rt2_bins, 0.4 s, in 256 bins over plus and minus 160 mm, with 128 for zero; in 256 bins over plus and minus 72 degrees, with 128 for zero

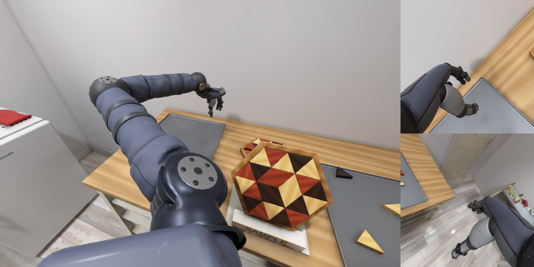R 598 -216 342, 0 0 -100, 100 0 0, 96, tips 15 -12 123, 21 106 124, 4 106 125, -13 107 122, -28 104 102. L 263 743 151, 9 8 -99, -73 -68 -12, 55, tips 15 -12 124, 23 -82 126, 6 -82 125, -10 -40 66, -21 -39 59. Base. Head 80 37. Camera 66 86 526, 14 78 -61, 98 -18 0

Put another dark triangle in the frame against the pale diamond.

0 128 128 128 128 128 128 0 128 128 128 128 128 128 128 128 128 128 128 128 128 128 128 82 145 127 126 129 179 110 128 128 128 128 128 128 128 128 128 128 128 128 128 128 128 128 128 128 128 128
